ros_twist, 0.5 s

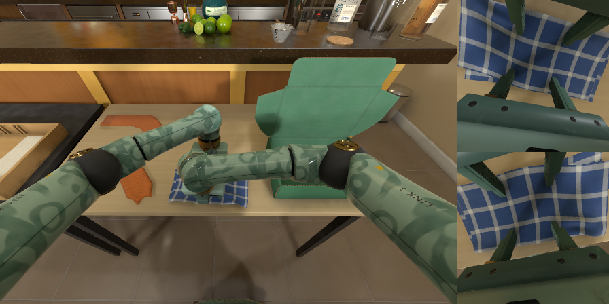R 446 65 16, 24 -1 -97, -3 -100 0, 66. L 527 59 16, -23 1 -97, 4 100 0, 66. Base. Head 0 49. Camera 175 0 531, 66 0 -75, 0 -100 0

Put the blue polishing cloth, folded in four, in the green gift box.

right_twist: {linear: {x: -0.001, y: -0.001, z: -0.002}, angular: {x: 0.00, y: 0.00, z: 0.00}}
right_gripper: {position: 0.050}
left_twist: {linear: {x: 0.000, y: -0.001, z: 0.000}, angular: {x: 0.00, y: -0.01, z: 0.00}}
left_gripper: {position: 0.049}
cmd_vel: {linear: {x: 0.000, y: 0.000}, angular: {z: 0.000}}
head: {pan: 0.00, tilt: 0.00}
